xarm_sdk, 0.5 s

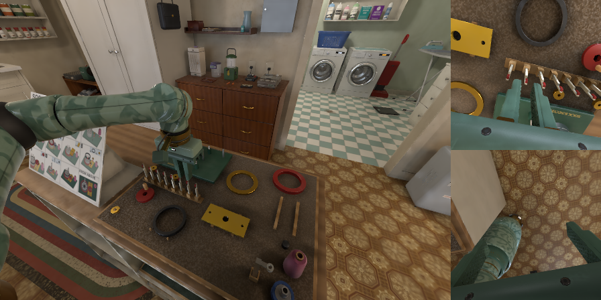R 402 -363 232, -1 0 -100, 0 -100 0, 110. L 465 283 121, 1 0 -100, -2 100 0, 15. Base. Camera 197 35 469, 73 33 -60, 41 -91 0
right.set_servo_cartesian([401.7, -363.1, 232.3, -179.9, 0.6, -0.1])
right.set_gripper_position(850)
left.set_servo_cartesian([465.1, 283.1, 120.7, -180.0, 0.7, -179.0])
left.set_gripper_position(117)
base.move(0.0, 0.0, 0.0)

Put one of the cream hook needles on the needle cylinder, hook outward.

right.set_servo_cartesian([401.8, -363.0, 232.5, -179.9, 0.5, -0.1])
left.set_servo_cartesian([456.0, 275.4, 121.3, -179.8, 0.3, -180.2])
base.move(0.2, 0.0, 0.0)
